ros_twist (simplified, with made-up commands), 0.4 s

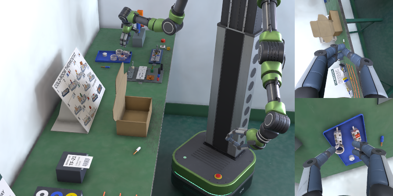R 114 -717 903, 14 -10 -98, 93 35 10, 40, tips 0 -29 146, 12 28 147, -12 28 147. L 615 419 993, 8 -90 -43, 10 43 -90, 0, tips 0 3 144, 12 -5 146, -12 -5 146. Base. Camera 1848 1057 2068, -62 -56 -54, -67 74 0

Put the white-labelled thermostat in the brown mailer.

right_twist: {linear: {x: 0.000, y: 0.000, z: -0.015}, angular: {x: 0.00, y: 0.00, z: 0.00}}
right_gripper: {position: 0.040}
right_thumb: {thumb_x: 0.000, thumb_y: 0.000, thumb_z: 0.000}
right_index: {index_x: 0.000, index_y: 0.000, index_z: 0.000}
right_middle: {middle_x: 0.000, middle_y: 0.000, middle_z: 0.000}
left_twist: {linear: {x: -0.001, y: 0.000, z: -0.016}, angular: {x: 0.00, y: 0.00, z: 0.00}}
left_gripper: {position: 0.001}
left_thumb: {thumb_x: 0.000, thumb_y: 0.000, thumb_z: 0.000}
left_index: {index_x: 0.000, index_y: 0.000, index_z: 0.000}
left_middle: {middle_x: 0.000, middle_y: 0.000, middle_z: 0.000}
cmd_vel: {linear: {x: 0.000, y: 0.000}, angular: {z: 0.000}}
